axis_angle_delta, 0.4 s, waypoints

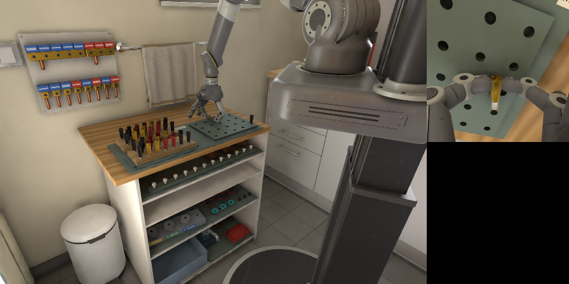R 528 -370 34, 1 0 -100, 97 -24 1, 11, tips 0 -20 158, 30 109 169, 0 14 160, -30 102 172. Base. Camera 63 660 485, 36 -82 -45, -91 -40 1

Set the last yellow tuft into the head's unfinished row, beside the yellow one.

position: 0.0 0.0 3.5; gripper: 0.0; thumb: 0.0 0.3 -0.1; index: 0.0 -0.2 0.1; middle: 0.0 -0.3 -0.1; ring: 0.0 0.6 -0.3
base: 0.0 0.0 0.0
